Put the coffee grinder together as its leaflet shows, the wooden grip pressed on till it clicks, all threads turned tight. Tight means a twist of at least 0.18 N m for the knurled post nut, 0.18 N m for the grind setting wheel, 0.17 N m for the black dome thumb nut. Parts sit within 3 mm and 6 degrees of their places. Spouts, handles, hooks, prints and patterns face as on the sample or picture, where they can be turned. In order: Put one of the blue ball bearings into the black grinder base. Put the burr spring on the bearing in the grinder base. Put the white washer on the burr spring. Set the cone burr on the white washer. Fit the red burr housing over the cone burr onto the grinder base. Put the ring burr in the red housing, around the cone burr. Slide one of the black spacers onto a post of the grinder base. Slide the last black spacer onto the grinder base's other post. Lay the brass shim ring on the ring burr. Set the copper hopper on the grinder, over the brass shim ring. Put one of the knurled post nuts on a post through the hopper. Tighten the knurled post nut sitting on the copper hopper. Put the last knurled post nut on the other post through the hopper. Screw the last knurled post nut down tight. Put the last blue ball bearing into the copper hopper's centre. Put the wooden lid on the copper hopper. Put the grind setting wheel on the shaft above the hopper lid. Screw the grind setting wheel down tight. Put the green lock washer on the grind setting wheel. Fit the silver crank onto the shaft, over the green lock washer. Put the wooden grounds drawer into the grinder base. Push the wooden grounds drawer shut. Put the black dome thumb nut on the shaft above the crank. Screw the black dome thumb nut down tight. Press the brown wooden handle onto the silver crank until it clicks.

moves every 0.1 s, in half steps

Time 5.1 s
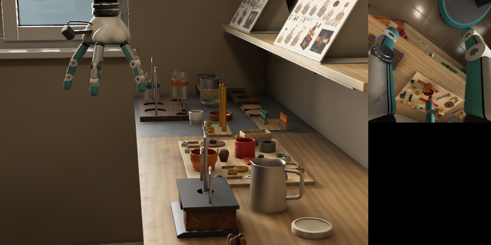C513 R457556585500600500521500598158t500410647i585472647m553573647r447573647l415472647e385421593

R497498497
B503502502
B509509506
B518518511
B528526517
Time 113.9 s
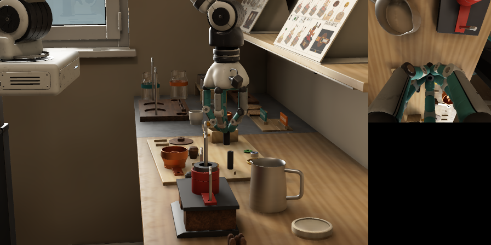C513 R524581586501600501431500572011t500487646i512496647m508511646r493511646l488496646e450455618

R505454391499530501500l511504493
R500460390499530501500
R499466388500528500500
R493472388500528500500
R485480387499526501500
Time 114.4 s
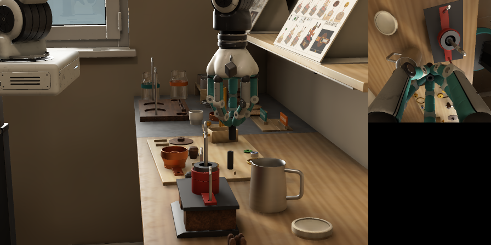C513 R524571555501600501454500589011t500487646i512496647m508511646r493511646l488496646e449460605

R475490394497522500500
R463502404499518499500
R454512428499514499500
R454520452500510500500
R466522474
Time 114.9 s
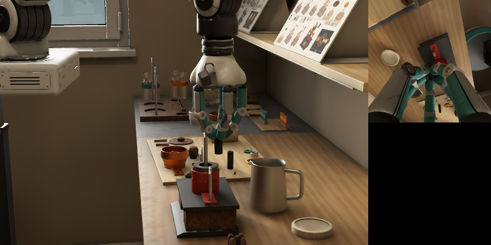C513 R515572532501600501468500595011t500487646i512496647m508511646r493511646l488496646e447465594

R478520487497502500500
R487510498i487504492r505490494
hold
R497498503500500500500
hold
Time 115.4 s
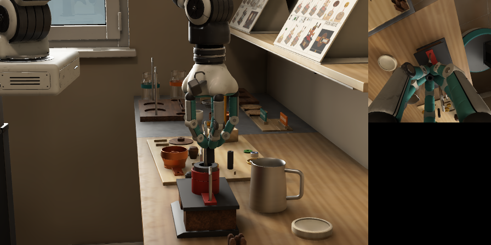C513 R512575530501600500469500595011t500487646i512496647m508511646r492511646l488496646e446465593

R499498501
hold
R498496504
R500496506
hold
Rr507491494l511505493
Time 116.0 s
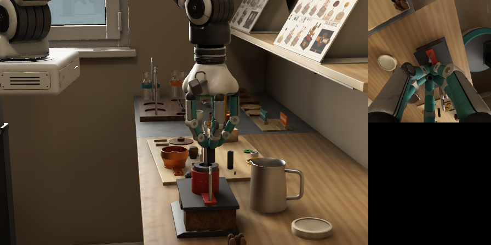C513 R512575531501600500469500595011t500487646i512496647m508511646r492511646l488496646e446465593

hold
hold
R497516503
R496534501
R497548500
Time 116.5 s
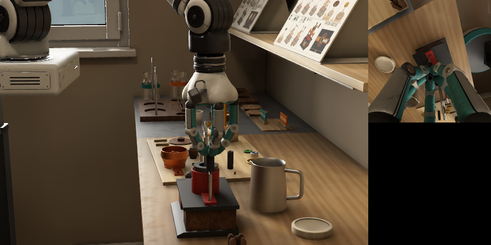C513 R512581531501600500469500595011t500487646i512496647m508511646r492511646l488496646e447467593

R499554501
R497556503
R497550503500500500500
R499538501
R499524501
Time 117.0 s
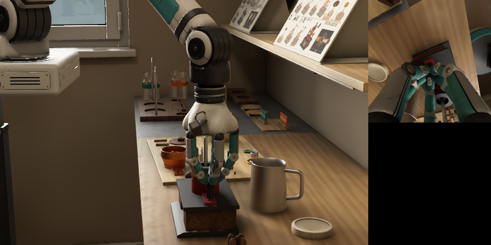C513 R512594531500600500469500595011t500487646i512496647m508511646r492511646l488496646e450474589

R497508503
hold
hold
Rt500506497i491503495m495492495r505493496l508504495
R499496501t500502499i497501499m498497499r502498499l503501499
R499494501t500499500i501500500m500501500r500500499l499500500
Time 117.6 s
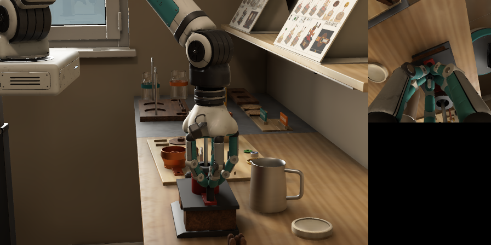C513 R512595531500600500469500595012t500486647i513496647m508512647r492512646l487496647e451474589

R499490501r500500499
R497476503m501500499r500501499
R500460503m500499500r500499500
R504448504t500499500i501499500m501501500r499501500l499500500
R512440508t500496499i504499499m502503499r498503500l496499499
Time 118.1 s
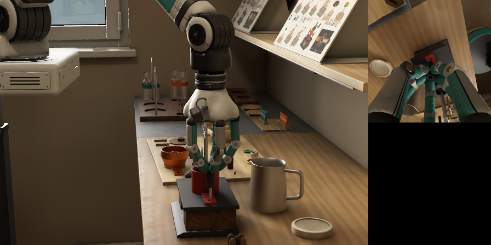C513 R513586531500600500469500595016t500485647i515495648m510513647r491513646l486495647e449471591

R531438520500498500500t500496500i504499499m502503499
R552440537500494500500t500497500i503499499m501502500r499501500l497499500
R566438556500490500500m500500501
R571440573500488500500m500500501r500500501
R567450587500484500500
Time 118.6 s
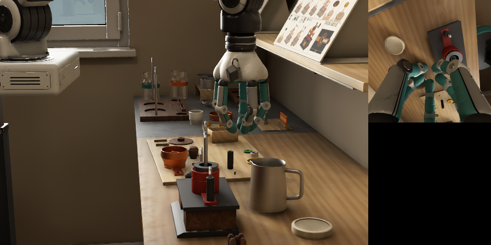C513 R529570545500600500461500592021t500481646i519494646m511515647r489515646l482494646e452467599

R563458597500482500500r499500500
R554470605501482499500i499500500
R546482612501482499500
R537492617500482500500
R532500619500480500500
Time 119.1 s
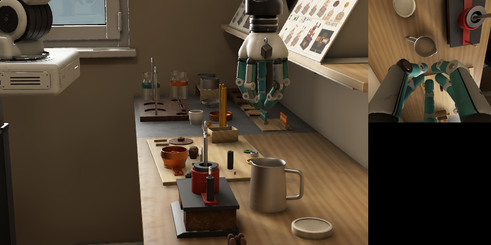C513 R543564575500600499446500584022t500481646i518494646m511516647r489515646l482494646e456463612

R523510619501480499500
R515518618501480499500
R506528618501480501500
R499534616501480501500
R487542611501482499500
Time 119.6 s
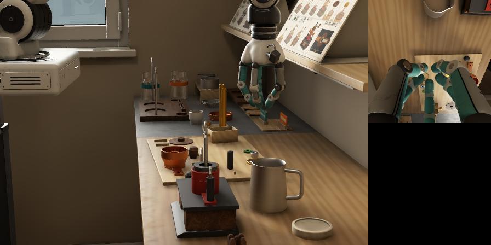C513 R546572608500600500431500572022t500481646i518494646m511516647r489515646l482494646e459460626

R474550606501484499500
R461558594500486500500
R453564580500486500500
R450560558501490499500
R451552538501494499500
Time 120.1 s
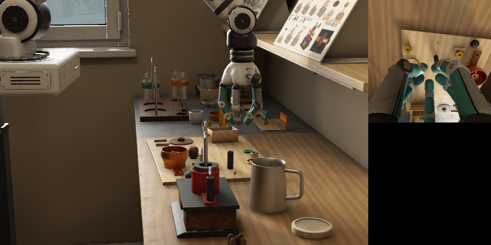C513 R535589630500600500423500563022t500481646i518494646m511516647r489515646l482494646e458459635

R458538522500496500500
R470526511
R484512503
R494502500503500500500
hold
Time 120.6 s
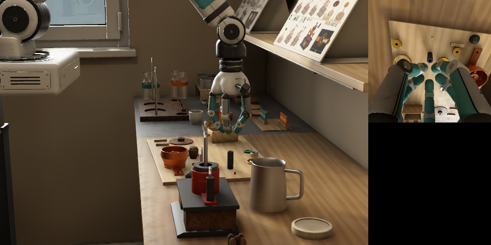C513 R530594633500600500422500562022t500481646i518494646m511516647r489515646l482494646e458458637

R497498497
R497500497
R499510499
R499524499
R497542497500498500500
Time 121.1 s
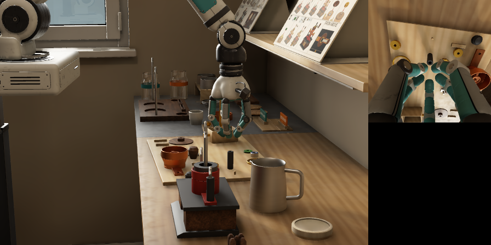C513 R530598633500600500421500562022t500481646i518494646m511516647r489515646l482494646e460460636

R497552497
R497550497
R497542497
R499530499
R499518499
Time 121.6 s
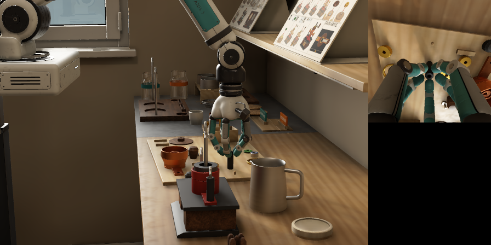C513 R530610632500600500421500561022t500481646i518494646m511516647r489515646l482494646e466467636

R499506499
hold
Rt500501500i499500500m499498500r501500500l501500500
Rt500505500i496501500m497496500r503497500l504501500
Rm497495499
Rt500505500i496502500m497495499r502497500l504501500
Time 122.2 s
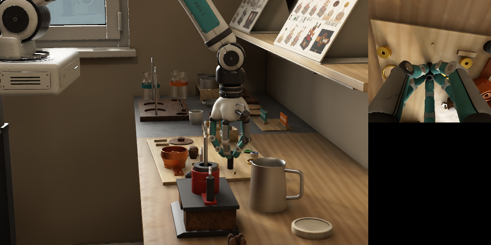C513 R530610632500600500421500561015t500485647i515495646m509512647r491513646l485495646e466467636

Rt500505500i496502500m497496500r503496500l504501500
Rt500500499i496502500m500500499r499500500l504501500
Rt500502499i499500499m498498499r501498499l502501499
Rt500506497i495502496m496494496r504494496l506502496
Rt500509496i490503494m493490494r507490494l510503494
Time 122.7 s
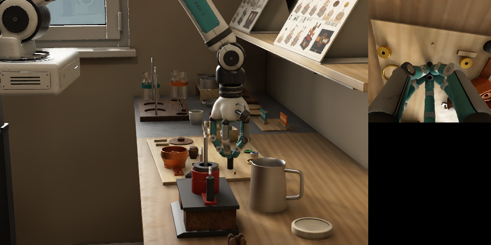C513 R530610632500600500421500561012t500486647i513496646m508511647r491512647l487496647e466467636

Rt500510495i488504493m492488492r508489493l512504493
Rt500509495
Ri490504494
hold
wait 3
R497500497
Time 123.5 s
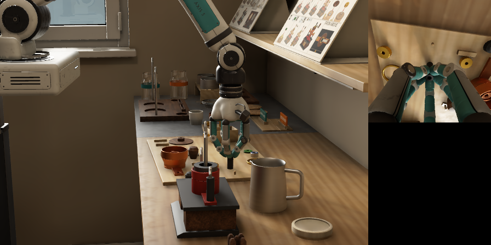C513 R530610632500600500421500561011t500487647i512496646m507511646r492512646l487496646e466467636

hold
hold
hold
R497480497
R496458493
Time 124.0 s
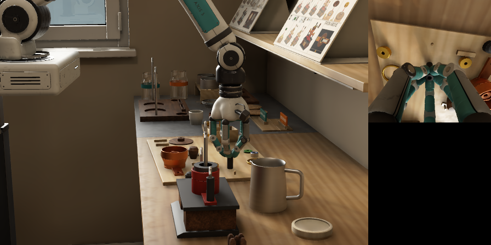C513 R530609632500600500421500561011t500487647i512496646m508511647r492512646l487496646e466467636

R492438473500506500500
R483426451499512501500
R476422425500520500500i491505495r507489493l512503493
R470426406500526500500
R463434393500530500500
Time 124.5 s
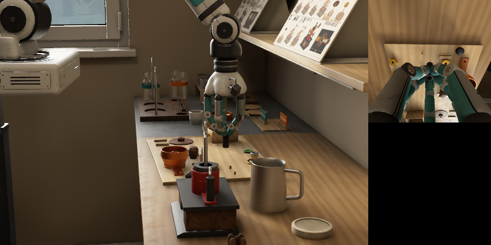C513 R525590616500600500431500572011t500487647i512496646m508511647r492512646l487496646e454455629

R464442390500534500500
R464450388500536500500
R462454386499534501500
R462460386499532501500
R464468390500528500500
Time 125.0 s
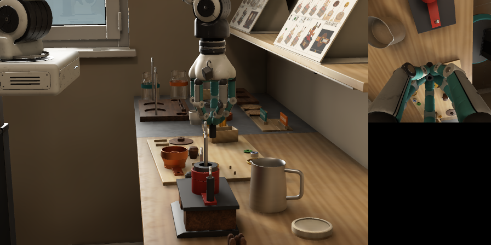C513 R515576585501600500457500590011t500487647i512496646m508511647r492512646l487496646e443450619

R467478403500522500500
R473488419499514501500
R482502447499508501500
R490510468
R494510487
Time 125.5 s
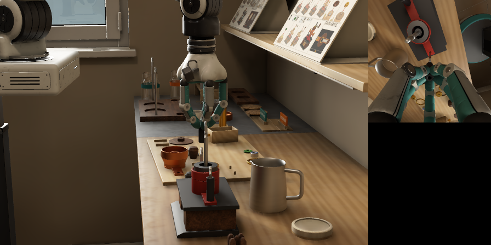C513 R509575566500600501469500595011t500487647i512496646m508511647r492512646l487496646e441451611

hold
hold
hold
hold
hold
R497498503
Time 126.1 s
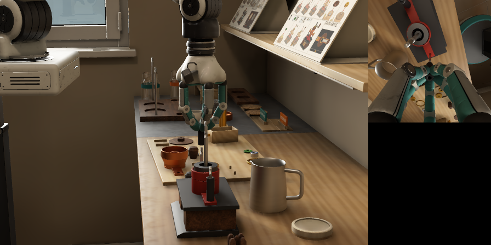C513 R509576566500600500469500595011t500487647i512496646m508511647r492512646l487496646e441451611

hold
hold
hold
R499516501
R500534503500502500500
R500548503
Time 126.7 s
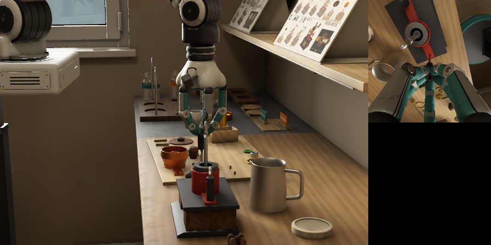C513 R509579566500600500469500595011t500487647i512496646m508511647r492512646l487496646e442453610

R499554501
R496554501
R496550501
R499538501
R500522500
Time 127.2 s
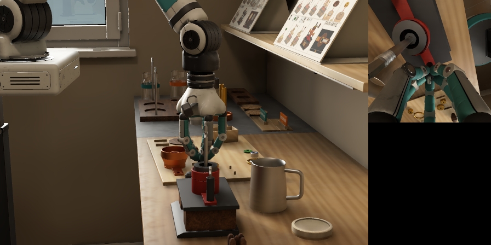C513 R509593567500600500470500595011t500487647i512496646m508511647r492512646l487496646e448459606

R499508501
hold
R497500500
hold
Rt500506497i493504496m495492495r505491495l509502495
R499498501t500502499i498501499m498497499r502497499l503501499
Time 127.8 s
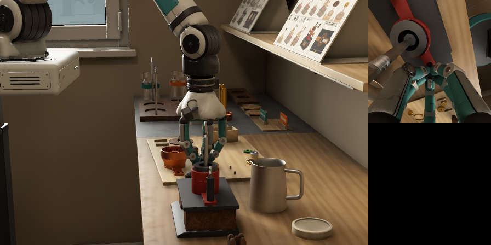C513 R509595566500600500470500595011t500487647i512496646m508511647r492512646l487496646e449459606

R499496501t500499500i501500500m500501500r500501500l499500500
R499496501
R497492500m500500499r500501499
R497480500t500499499i501500499m501500499r499500499l499500499
R499466501t500497500i503499500m502502500r498502500l497499500
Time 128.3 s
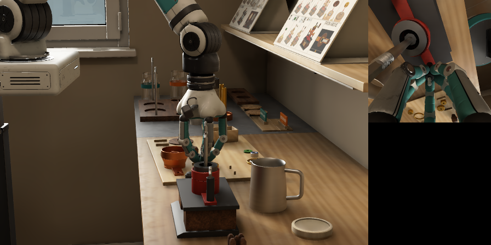C513 R509593566500600500470500595015t500485647i514496646m509512647r491513646l485496646e448458606

R498454504t500496500i504499500m502503500r498503500l496498500
R501450507500498500500i503499500r499502500l498499500
R509460522501494501500
R519474539501490501500
R527488554500486500500i500500501r500499500
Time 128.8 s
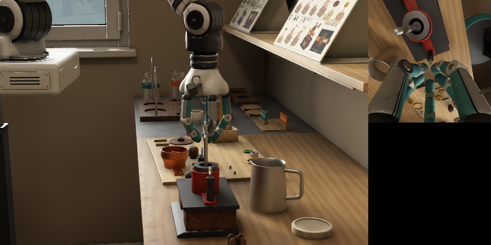C513 R511582571500600501466499594021t500481647i517495646m511515647r489515646l482494646e445454611

R528498558500484500500
R523506549500486500500
R515512535500490500500
R506508519
hold
